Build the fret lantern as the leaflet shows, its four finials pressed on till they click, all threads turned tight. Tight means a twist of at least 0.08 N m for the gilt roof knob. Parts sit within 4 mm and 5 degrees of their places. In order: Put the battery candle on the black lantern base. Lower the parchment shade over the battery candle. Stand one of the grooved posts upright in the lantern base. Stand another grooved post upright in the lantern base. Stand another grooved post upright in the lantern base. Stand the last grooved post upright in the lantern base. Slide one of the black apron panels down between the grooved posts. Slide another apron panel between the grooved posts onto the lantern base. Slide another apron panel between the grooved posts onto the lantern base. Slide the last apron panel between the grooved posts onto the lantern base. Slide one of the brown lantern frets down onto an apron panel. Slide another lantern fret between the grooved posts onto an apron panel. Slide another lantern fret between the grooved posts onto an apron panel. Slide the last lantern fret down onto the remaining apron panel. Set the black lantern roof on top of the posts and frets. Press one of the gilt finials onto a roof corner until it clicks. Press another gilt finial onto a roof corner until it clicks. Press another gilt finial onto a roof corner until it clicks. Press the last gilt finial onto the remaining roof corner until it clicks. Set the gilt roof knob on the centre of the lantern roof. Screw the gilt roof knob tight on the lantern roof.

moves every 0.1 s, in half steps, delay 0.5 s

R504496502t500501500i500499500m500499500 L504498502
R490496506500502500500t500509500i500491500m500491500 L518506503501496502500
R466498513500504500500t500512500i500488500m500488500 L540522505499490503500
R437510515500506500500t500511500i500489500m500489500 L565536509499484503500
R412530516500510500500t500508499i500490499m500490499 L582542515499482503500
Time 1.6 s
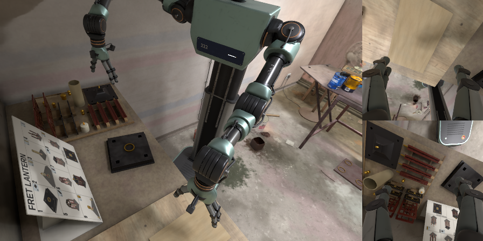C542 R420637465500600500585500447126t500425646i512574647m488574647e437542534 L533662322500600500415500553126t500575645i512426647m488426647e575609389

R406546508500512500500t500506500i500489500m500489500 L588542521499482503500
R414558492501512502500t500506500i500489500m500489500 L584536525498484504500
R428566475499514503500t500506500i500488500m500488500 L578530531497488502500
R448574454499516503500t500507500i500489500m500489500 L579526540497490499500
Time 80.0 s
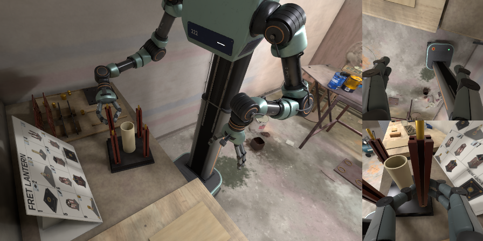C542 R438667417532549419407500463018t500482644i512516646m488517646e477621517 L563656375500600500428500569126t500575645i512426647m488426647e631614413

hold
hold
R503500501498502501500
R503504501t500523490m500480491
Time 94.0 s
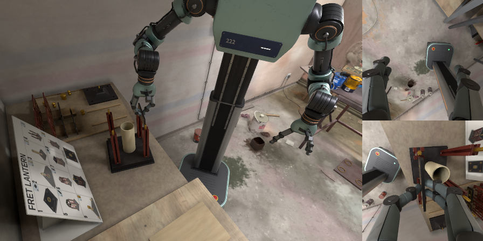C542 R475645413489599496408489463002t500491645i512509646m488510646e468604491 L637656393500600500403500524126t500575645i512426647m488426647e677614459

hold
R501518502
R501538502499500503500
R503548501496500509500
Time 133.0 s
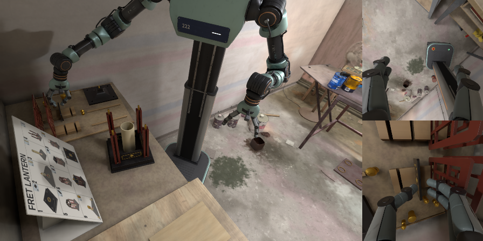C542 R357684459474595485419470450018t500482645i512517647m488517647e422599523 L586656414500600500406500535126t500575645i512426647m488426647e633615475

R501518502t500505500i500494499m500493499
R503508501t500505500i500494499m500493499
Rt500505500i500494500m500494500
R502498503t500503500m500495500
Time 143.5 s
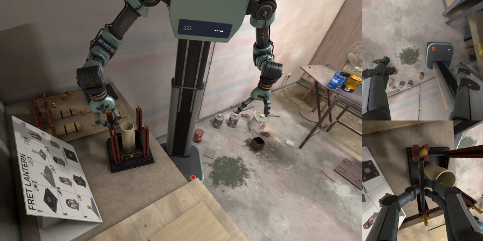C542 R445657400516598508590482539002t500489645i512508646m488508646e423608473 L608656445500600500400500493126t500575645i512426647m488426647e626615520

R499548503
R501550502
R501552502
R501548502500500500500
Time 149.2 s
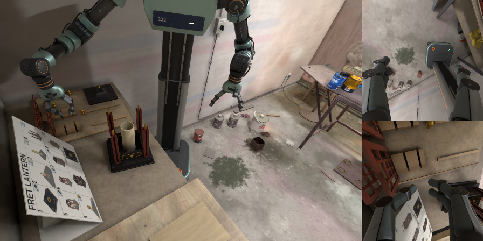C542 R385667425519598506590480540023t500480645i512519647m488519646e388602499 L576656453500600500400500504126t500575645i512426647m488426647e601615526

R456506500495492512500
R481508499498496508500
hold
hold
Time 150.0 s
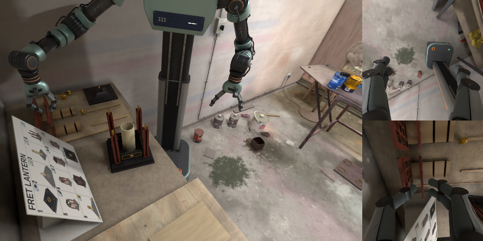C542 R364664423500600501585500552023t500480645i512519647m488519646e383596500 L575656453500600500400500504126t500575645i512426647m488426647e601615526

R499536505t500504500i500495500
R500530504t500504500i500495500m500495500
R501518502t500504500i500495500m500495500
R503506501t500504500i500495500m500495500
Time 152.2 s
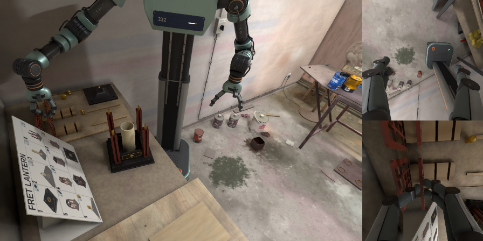C542 R364672424500600499585500552001t500489645i512507647m488508646e386599499 L575656453500600500400500504126t500575645i512426647m488426647e601615526

R590408512502530499500
R593406518500532500500
R594408522500532500500
R594406527501532497500
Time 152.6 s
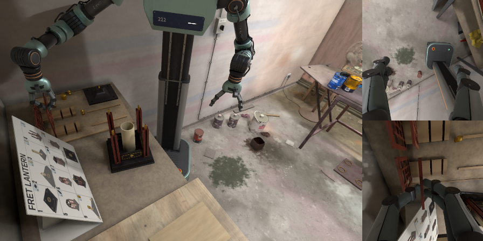C542 R368658424500600499588501548001t500489645i512507647m488508646e381593502 L575656453500600500400500504126t500575645i512426647m488426647e601614526

R592406532501534497500
R588408537501534497500
R585410539501534497500
R574418540502532499500
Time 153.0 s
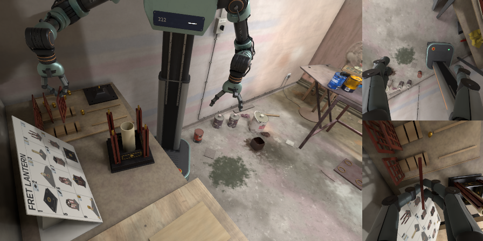C542 R387639427499600499596501527001t500489645i512507647m488508646e374583505 L575656453500600500400500504126t500575645i512426647m488426647e601615526

R557434534500526500500
R539454524500518500500
R520476514
hold
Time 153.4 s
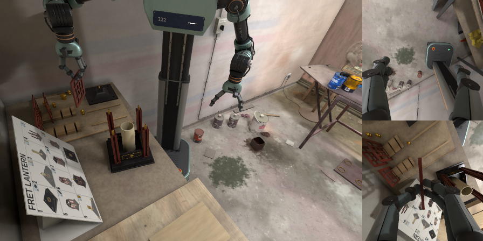C542 R406620434499600500600501503001t500489645i512507647m488508646e370571504 L575656453500600500400500504126t500575645i512426647m488426647e601615526

hold
hold
hold
B499500508
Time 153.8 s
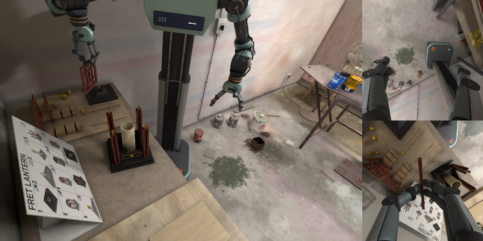C542 R417607440499600500599501487001t500489645i512507647m488508646e371573500 L575656453500600500400500504126t500575645i512426647m488426647e601615526

B498501521
B498502536
B497503548
B496504559
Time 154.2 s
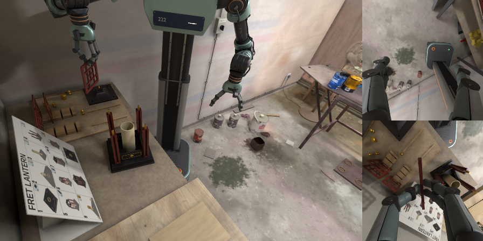C542 R417607440500600500599500486001t500489645i512507647m488508646e371574499 L575656453500600500400500504126t500575645i512426647m488426647e601615526

B495505566
B495505572
B495505573
B495504571
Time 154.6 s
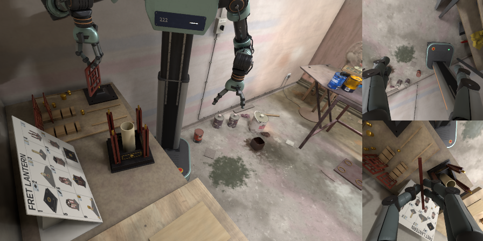C542 R424607434500600500600500494001t500489645i512507647m488508646e373574492 L581656459500600500400500496126t500575645i512426647m488426647e601615532

B495504568
B496504559
B497503548
B498502535
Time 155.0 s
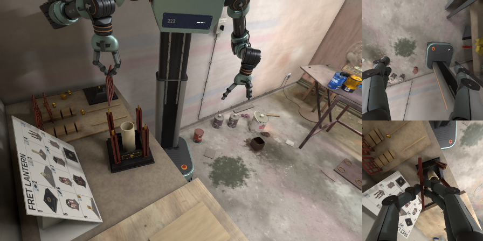C542 R446607422499600500599500514001t500489645i512507647m488508646e383574469 L594656478500600500403500476126t500575645i512426647m488426647e600614552

B499501521
hold
hold
hold
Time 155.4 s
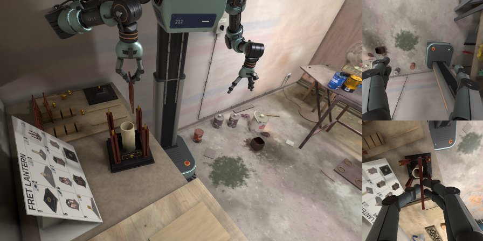C542 R468607414499600500595501533001t500489645i512507647m488508646e398574448 L603656497500600500409500458126t500575645i512426647m488426647e594614572

hold
hold
hold
R505514504
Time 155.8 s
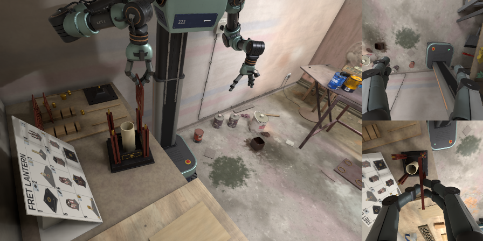C542 R474607412499600500593501538001t500489645i512507647m488508646e405574441 L605656503500600500412500453126t500575645i512426647m488426647e591614579

R506528503
R506532503
R506528503
R505516504
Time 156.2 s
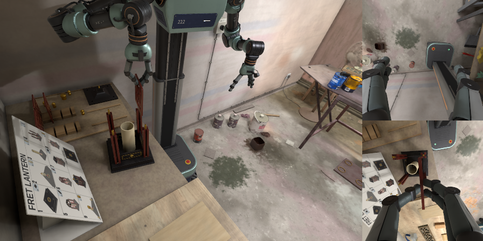C542 R474607412500600500593500537001t500489645i512507647m488508646e404574441 L605656502500600500411500454126t500575645i512426647m488426647e591615579

hold
hold
hold
hold
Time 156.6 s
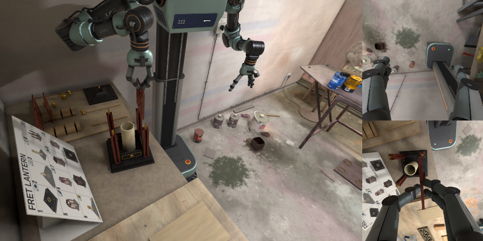C542 R475613412500600500593500537001t500489645i512507647m488508646e408582443 L605656502500600500411500453126t500575645i512426647m488426647e591615579

R498500501501500497500t500513494m500492497
R498504501501500495500
R498508504501500495500
R498508504
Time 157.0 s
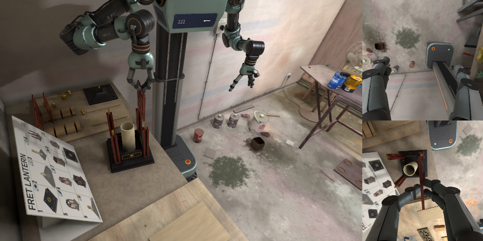C542 R475615413499600500593500537001t500489645i512507647m488508646e410587444 L605656502500600500411500454126t500575645i512426647m488426647e591615579

R499508503501500497500
R501508502
R502510503
R502508503
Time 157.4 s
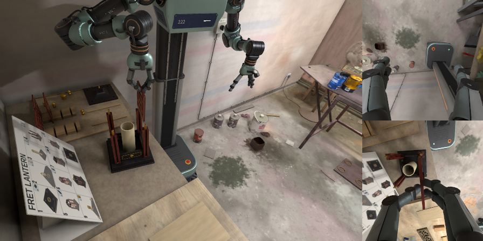C542 R475615412502600501593498537001t500490645i512507647m488508647e406582444 L605656502500600500411500453126t500575645i512426647m488426647e591615579

R499508503
R499508503
R499510503
R499510503
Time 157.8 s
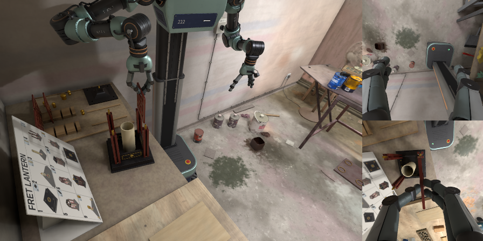C542 R475618412503600501593496537001t500490645i512507647m488508647e404578445 L605656502500600500411500453126t500575645i512426647m488426647e591615579

R499510503
R501508502
R501508502
R499508503
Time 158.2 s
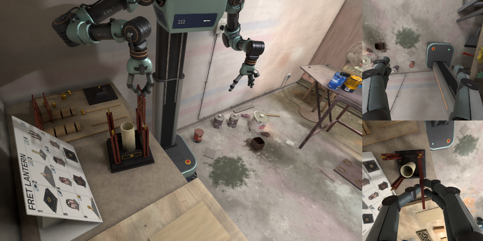C542 R475620413503600501593496537001t500490645i512507647m488508647e404580446 L605656502500600500411500453126t500575645i512426647m488426647e591615579

R500508504
R500510504
R499510503m500490496
R499496503
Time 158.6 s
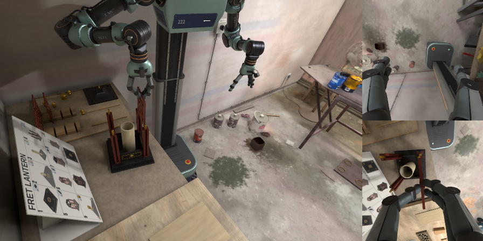C542 R475622412503600501593496537001t500490645i512507647m488508647e405583447 L605656502500600500411500453126t500575645i512426647m488426647e591615579

hold
hold
hold
R499498503
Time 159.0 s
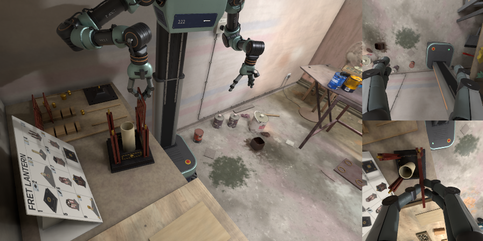C542 R475624412503600501593496537001t500490645i512507647m488508647e406585448 L605656502500600500411500453126t500575645i512426647m488426647e591614579

hold
hold
R499502503
R499506503
